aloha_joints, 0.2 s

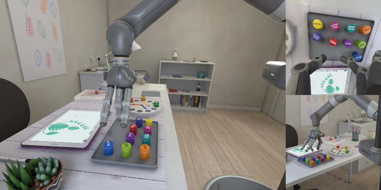R joints -20 55 16 77 -29 59 -94, 626 338 100, -3 4 -100, -44 90 5, 42, tips 0 -34 176, 30 123 159, 0 32 178, -30 125 157. Torso joints 761. Base. Camera 323 730 323, 46 -84 -30, -87 -49 3
[-0.342, 0.960, 0.278, 1.340, -0.500, 1.023, -1.645, 0.28, 0.000, -0.034, 0.176, 0.030, 0.123, 0.159, 0.000, 0.032, 0.178, -0.030, 0.125, 0.157, 0.761, 0.000, 0.000, 0.000]

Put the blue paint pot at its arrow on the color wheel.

[-0.419, 0.991, 0.279, 1.284, -0.511, 1.044, -1.599, 0.28, 0.000, -0.034, 0.176, 0.030, 0.125, 0.156, 0.000, 0.032, 0.178, -0.030, 0.124, 0.157, 0.761, 0.000, 0.000, 0.000]
